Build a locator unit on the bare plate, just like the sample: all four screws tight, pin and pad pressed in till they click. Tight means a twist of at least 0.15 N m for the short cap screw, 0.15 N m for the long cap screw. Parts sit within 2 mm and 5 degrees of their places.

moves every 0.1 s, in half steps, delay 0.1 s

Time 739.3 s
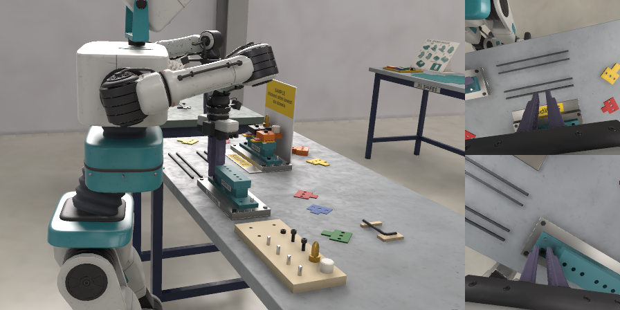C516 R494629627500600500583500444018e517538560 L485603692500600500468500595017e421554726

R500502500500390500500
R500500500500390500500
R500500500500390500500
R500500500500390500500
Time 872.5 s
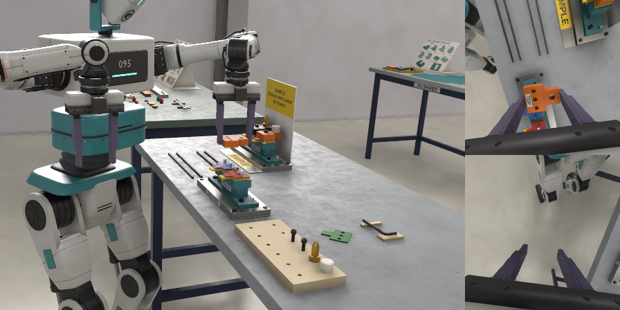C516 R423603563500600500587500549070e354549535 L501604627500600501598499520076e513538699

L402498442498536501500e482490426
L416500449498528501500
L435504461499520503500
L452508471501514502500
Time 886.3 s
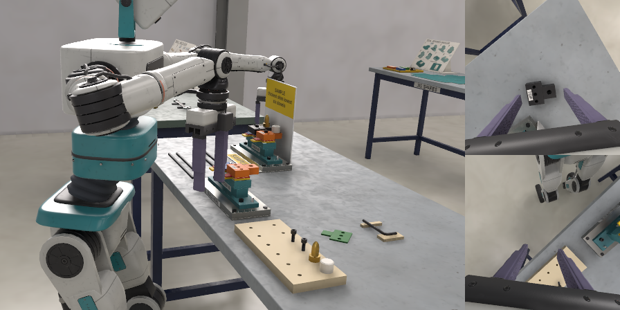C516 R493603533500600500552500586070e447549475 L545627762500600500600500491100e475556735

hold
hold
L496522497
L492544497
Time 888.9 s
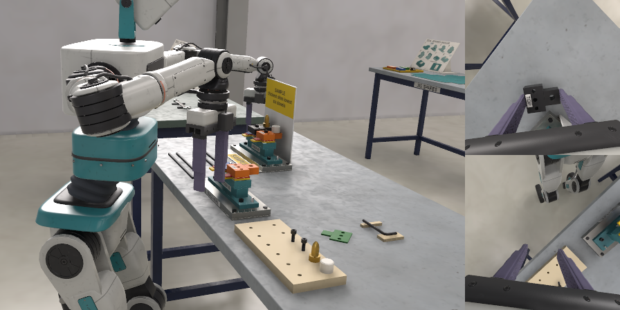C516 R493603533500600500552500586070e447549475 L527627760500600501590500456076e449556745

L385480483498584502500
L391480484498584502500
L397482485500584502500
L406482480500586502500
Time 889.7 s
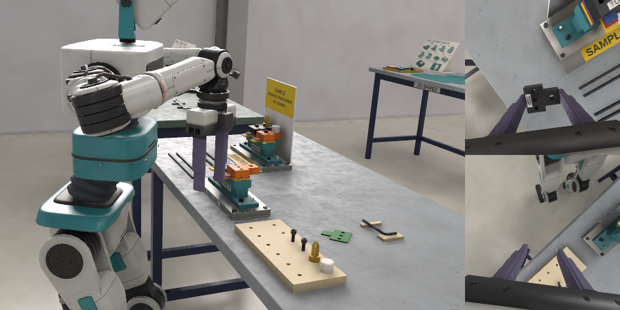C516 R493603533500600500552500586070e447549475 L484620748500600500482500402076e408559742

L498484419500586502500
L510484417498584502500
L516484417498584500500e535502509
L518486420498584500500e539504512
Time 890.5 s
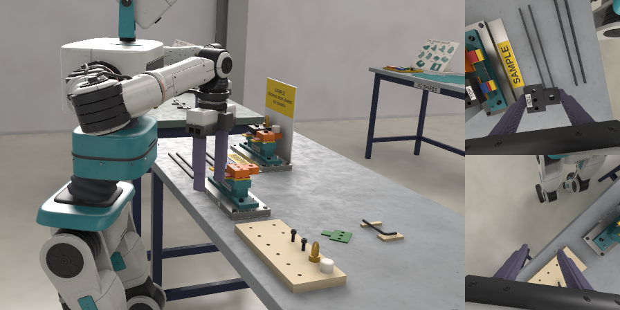C516 R493603533500600500552500586070e447549475 L487615711500600501400500494076e424558746

L518486420500584500500
L518486418500582500500
L518486418498582500500
L516486417498584500500
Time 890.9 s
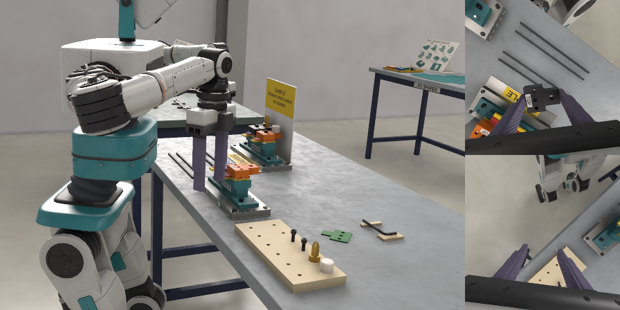C516 R493603533500600500552500586070e447549475 L491612693500600501417499556076e442555746

L518486416498584500500
L518486414498582500500e599480472
L519486412500582500500
L519484412500584500500
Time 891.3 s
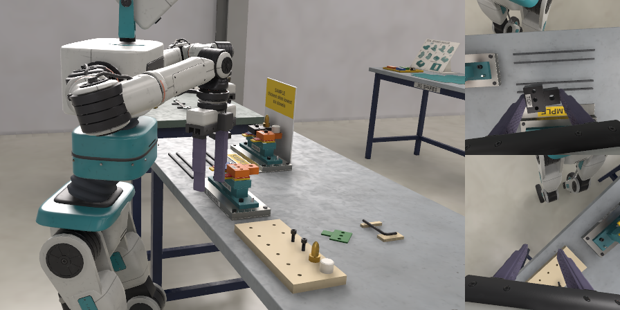C516 R493603533500600500552500586070e447549475 L495610676500600500461500592076e459552742

L519484408498584500500
L520484404498582500500
L523484398498582500500e595480417
L524482392498584500500e588480406
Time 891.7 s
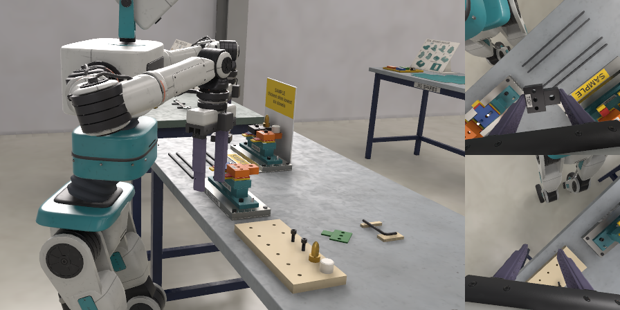C516 R493603533500600500552500586070e447549475 L499607653499600501533500594076e489547723

L524482386498582500500e579482400
L523484384498576500500
L521490394498564498500
L519500410498550498500
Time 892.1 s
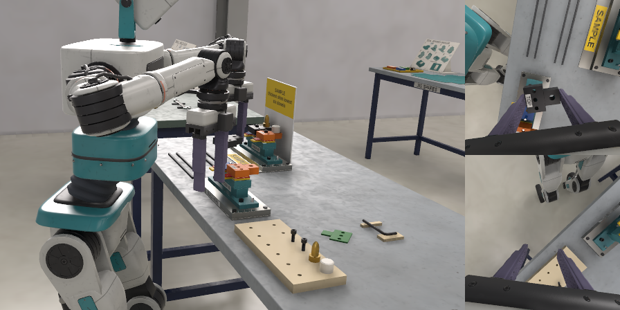C516 R493603533500600500552500586070e447549475 L504604628499600501581500558076e504545699

L515516439498534500500
L509528469498518500500
L504520488498508500500
hold
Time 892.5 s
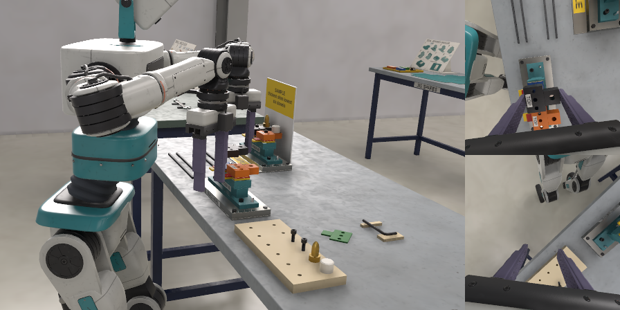C516 R493603533500600500552500586070e447549475 L507608616499600501593500538076e508548690

hold
L499504504498498498500
L499510504498496498500
L500514502
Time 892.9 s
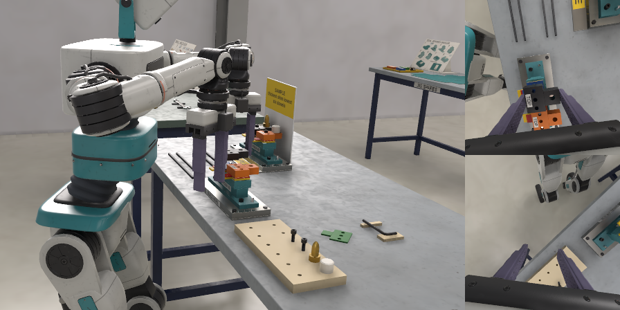C516 R493603533500600500552500586070e447549475 L507610616501600499592500538076e507548692

L500512500
L500506500
hold
hold
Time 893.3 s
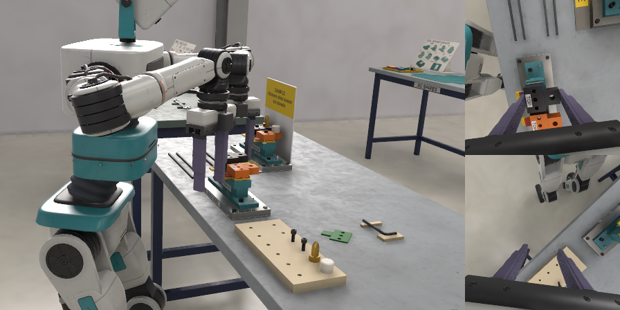C516 R493603533500600500552500586070e447549475 L507612616500600499592500539076e508550692

L500508500
L500516500
L500510502
L500500500
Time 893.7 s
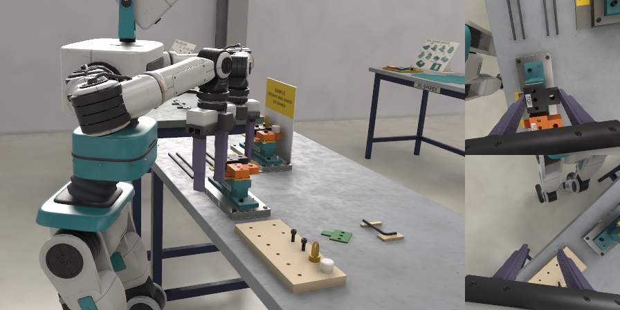C516 R493603533500600500552500586070e447549475 L507615616500600499592500539076e508551692

hold
hold
R529508498500502500460 L500502500500500500511
R561518497500504500460
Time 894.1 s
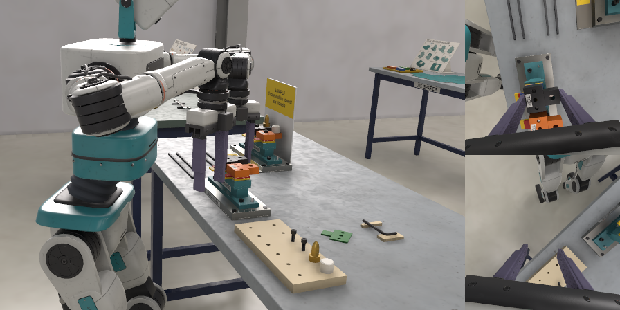C516 R495603533500600500552500585070e449549476 L507615616500600499592500539076e508551692

R587526498500504500460
R604530497500506500500 L500498500
R612532496500510498470e564500533 L500470502
R612532496498510498500 L500440512500496500500
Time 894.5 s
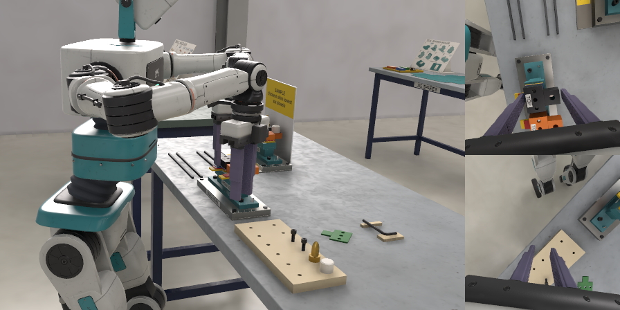C516 R517610532499600500557500582030e462550482 L507612616500600499592500539087e507550692

R610534496499508496500 L496444554502480500500
R602540496501508496500 L494464598502464500500e458478593
R581546498500506498500 L493482620500454500500
R555550500498504498500 L492494624500446502500
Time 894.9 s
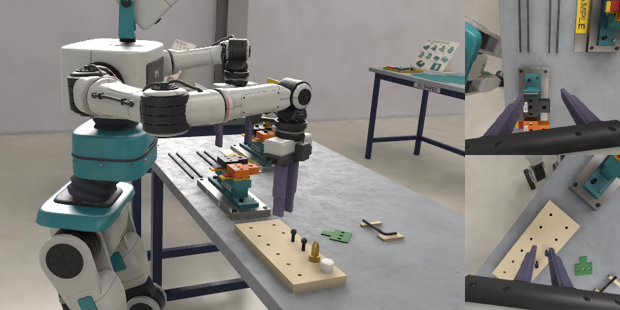C516 R538619531498600501561501579028e475553491 L506603635501600500580500560087e499545709

R529548498 L492498624500442502500
R508540499 L491500622502444502500
R500522500 L492502610502454502500
R500508500500500498472 L495502594502464500500e421506557
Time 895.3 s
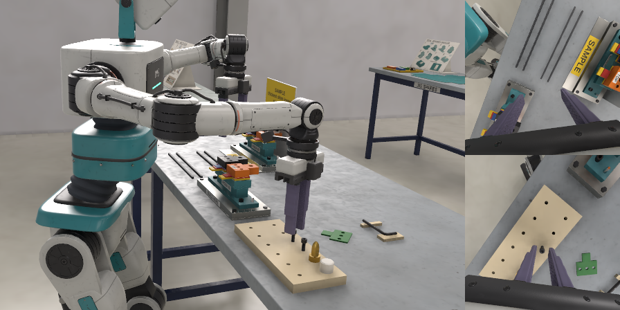C516 R542627531500600500562500579028e477557493 L505603661500600499550501587087e480549731

L495500574502476500500
L496500554502484500500
L498502530
hold
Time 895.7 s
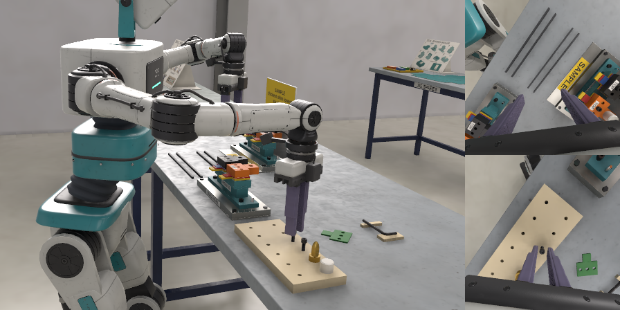C516 R542628531500600500562500579012e477557493 L504603673500600499538500593087e468550738

hold
hold
hold
hold
R500466500
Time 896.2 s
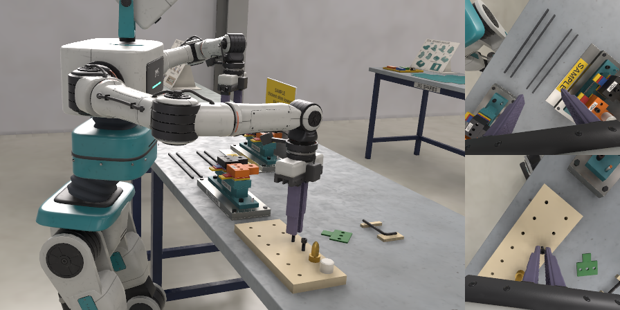C516 R542628531500600500562500579011e477557493 L504603673500600500538500593087e469550738

R497434508500496500500
R480426542500480500500
R465436578500462500500
R455450599500446502500
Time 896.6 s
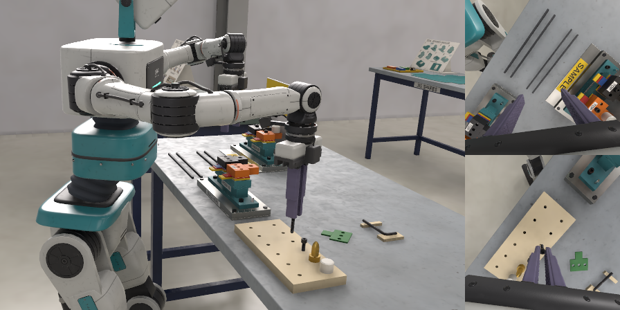C516 R540616535501600500557500583011e477552493 L504603673500600500538500593087e469550738

R450462608500438502500
R448468610500430502500e531478539
R448468610500426502500
R448468610502422502500
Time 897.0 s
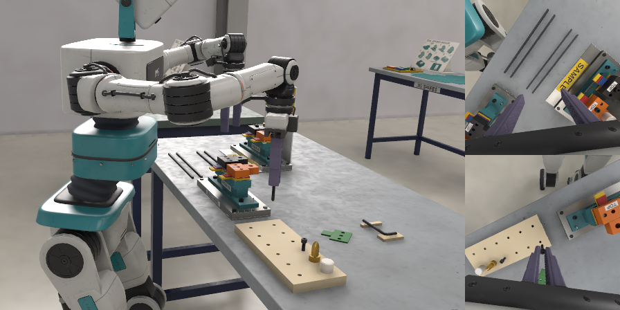C516 R528606561500600499505501600011e485546503 L504603673500600500538500593087e469550738

R448468610502420500500
R450468610502422500500
R450470612500426502500
R450470610500432500500
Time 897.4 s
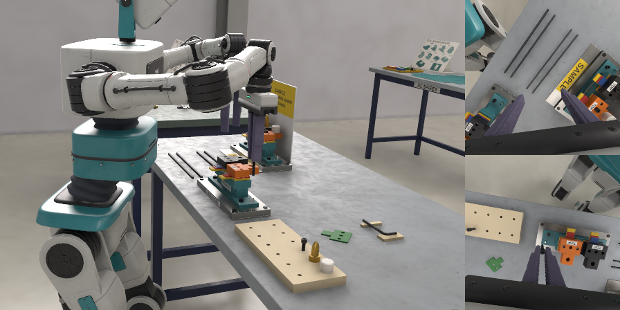C516 R517599586500600500447500585011e494543519 L504603673500600500538500593087e469550738

R450472606502438500500
R454480596502450500500e518482583
R462492581502462500500e512486572
R476514555502476500500
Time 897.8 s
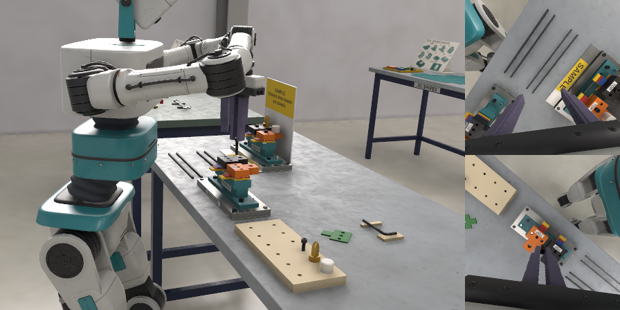C516 R506593609500600499416501554011e499539537 L504603673500600500538500593087e469550738

R486528528502488500500
R495522509
hold
R500500500500500500500
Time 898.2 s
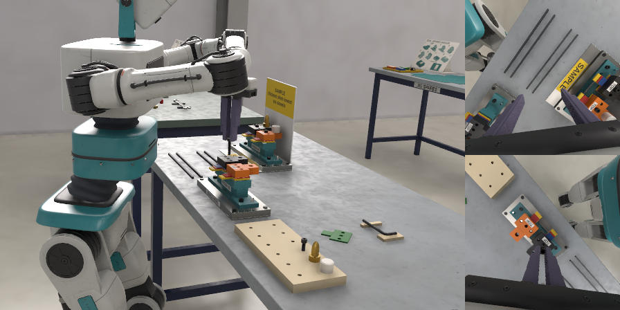C516 R503598615500600500411500547011e499541540 L504603673500600500538500593087e469550738

hold
R500500500500496500500
R500508502500472500500
R498514502500452500500
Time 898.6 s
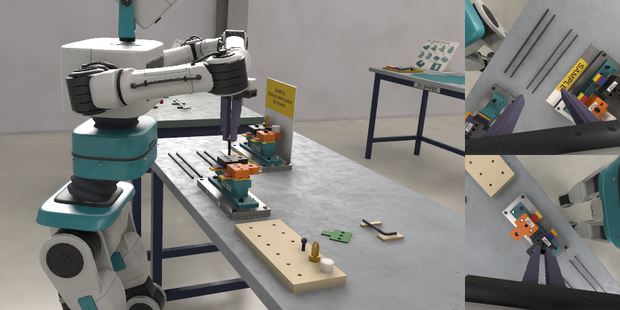C516 R503598615500600500407500538011e500542540 L504603673500600500538500593087e469550738

R498516502500466500500
R500514502
R500508500
R500502500500500500500
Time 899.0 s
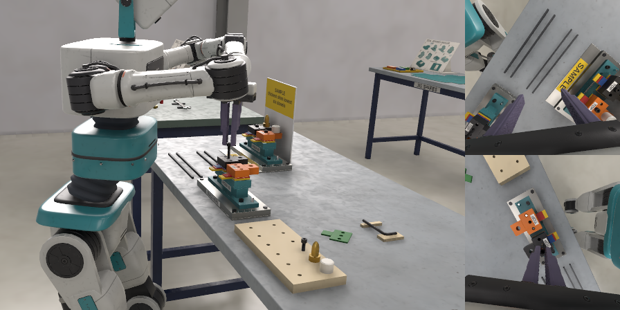C516 R503601615500600500403500523011e500544541 L504603673500600500538500593087e469550738

hold
R500500500
R500504500
R500516500
R500530500
R500536500
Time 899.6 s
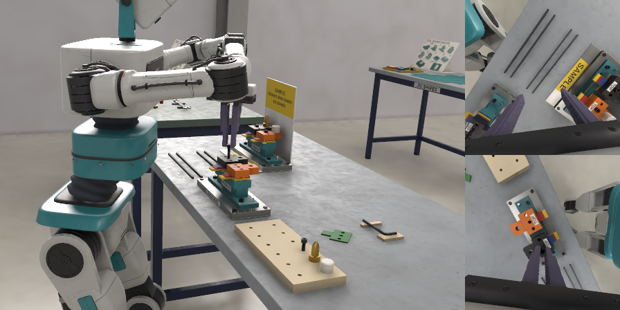C516 R503604615500600500403500523011e500546540 L504603673500600500538500593087e469550738

R500534500
R500520500
hold
hold
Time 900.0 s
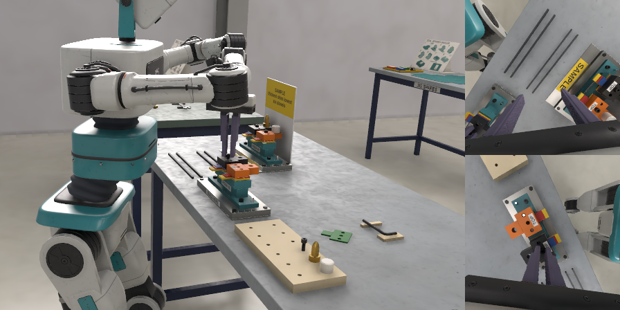C516 R503609615500600500403500523011e500548540 L504603673500600500538500593087e469550738

R500504500500550500500
R500504500500600500500
R500504500500614500500
R500502500500616500500
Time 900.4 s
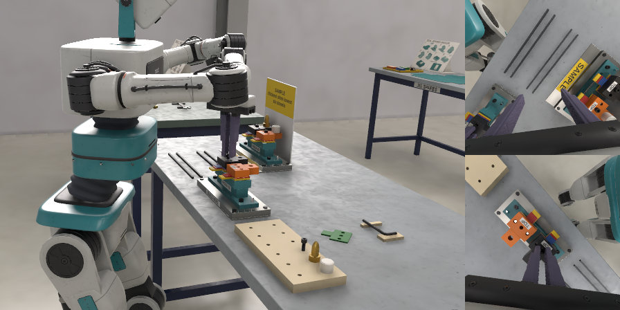C516 R503609615500600500425500566011e500547540 L504603673500600500538500593087e469550738

R500502500500618500500e498484500
R498502502500618500500
R498502502500616500500
R498502502502616500500
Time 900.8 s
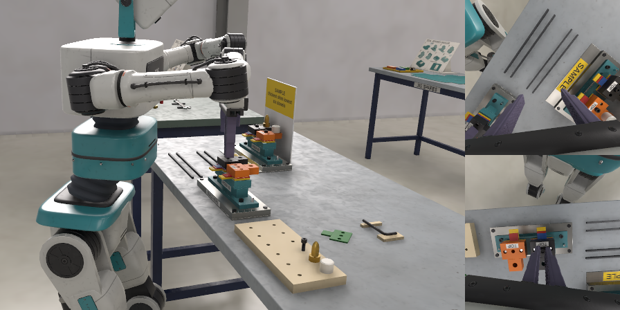C516 R503609615501600499505500600011e500544540 L504603673500600500538500593087e469550738

R497502504502616500500
R499502504502616500500
R499502504502616500500e496480499
R499502504502618500500
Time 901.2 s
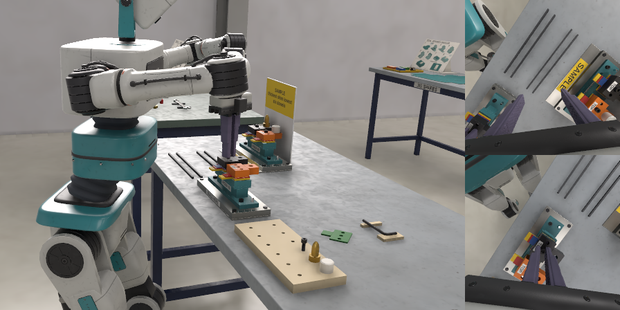C516 R503609614500600499581500559011e499541540 L504603673500600500538500593087e469550738

R499502504502618500500
R501502506502616500500
R501502506502616498500
R501500506502616498500
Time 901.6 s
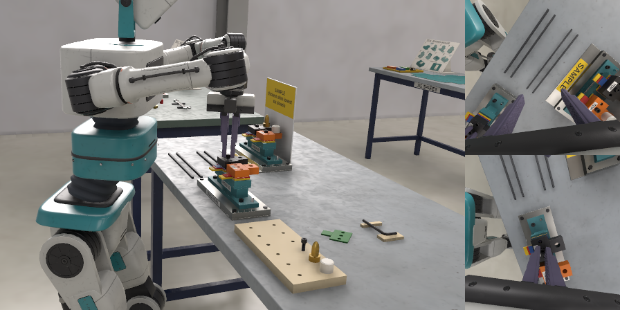C516 R503609614499600499596500473011e498537540 L504603673500600500538500593087e469550738

R501500504502616498500
R503500505502618500500
R503500505500618500500e493474505
R503500505500616498500
